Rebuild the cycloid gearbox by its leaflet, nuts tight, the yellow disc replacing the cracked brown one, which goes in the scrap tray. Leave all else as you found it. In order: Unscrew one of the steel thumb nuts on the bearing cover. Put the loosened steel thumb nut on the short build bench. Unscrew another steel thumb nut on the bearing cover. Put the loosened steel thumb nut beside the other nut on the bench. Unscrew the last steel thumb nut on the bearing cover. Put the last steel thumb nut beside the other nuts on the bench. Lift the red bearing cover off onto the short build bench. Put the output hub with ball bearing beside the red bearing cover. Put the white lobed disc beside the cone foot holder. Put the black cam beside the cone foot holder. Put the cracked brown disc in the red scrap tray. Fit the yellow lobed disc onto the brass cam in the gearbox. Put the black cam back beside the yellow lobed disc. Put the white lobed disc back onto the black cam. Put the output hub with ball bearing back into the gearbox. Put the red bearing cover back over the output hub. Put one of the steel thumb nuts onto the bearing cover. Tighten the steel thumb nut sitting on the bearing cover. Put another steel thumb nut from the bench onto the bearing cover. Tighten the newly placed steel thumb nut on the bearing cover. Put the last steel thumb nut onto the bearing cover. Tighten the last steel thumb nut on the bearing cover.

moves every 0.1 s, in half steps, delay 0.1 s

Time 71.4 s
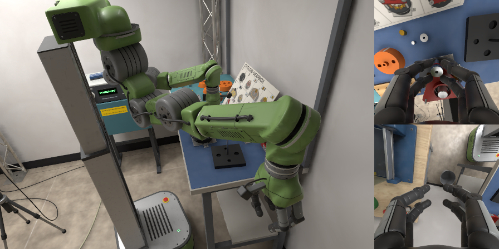C534 R538621327500600500459500591025t518480646i518521646m482521646r482480647e487578382 L516661496500600500470500405014t519515646i518485646m482485647r482515647e441605511

L496498502500570500500
L497498500500526500500
L499498502
hold
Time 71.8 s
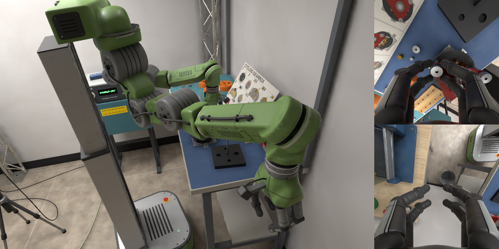C534 R538621327500600500459500591025t518480646i518521646m482521646r482480647e487578382 L516661496500600500433500426014t519515646i518485646m482485647r482515647e440604511

hold
hold
L497500500500498500500t500496500i500504500m500505500r500495500
L497500500500496500500
L497498500500494500500t500496500i500504500m500505500r500495500
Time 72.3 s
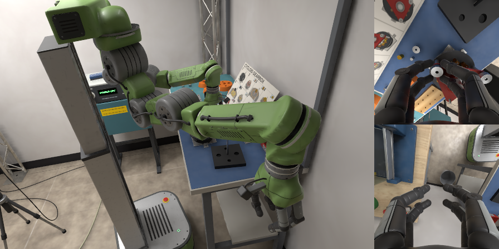C534 R538621327500600500459500591025t518480646i518521646m482521646r482480647e487578382 L516661496500600500434500425010t519513646i518487646m482487647r482513647e440604511

L497498500500494500500t500496500i500504500m500505500r500495500
L497498500500494500500t500496500i500504500m500505500r500495500
Lt500496500i500504500m500505500r500495500
L497498500500496500500t500496500i500504500m500501499r500495499
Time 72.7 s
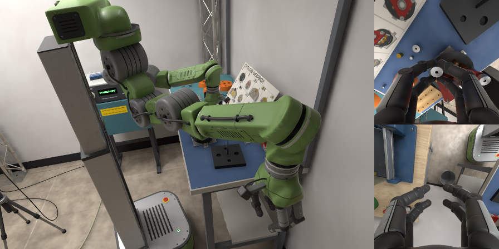C534 R538621327500600500459500591025t518480646i518521646m482521646r482480647e487578382 L516661496500600500437500422000t519508646i518492646m482492647r482508647e441604511

L497500500500486500500t500499500i500501500m500503499r500497499
L499500502501448498500t500497498i500506497m500508496r500492496
L499498502501408498500t500496497i500508496m500511495r500491495
L497498500498388499500t500493497i500510496m500513495r500489495
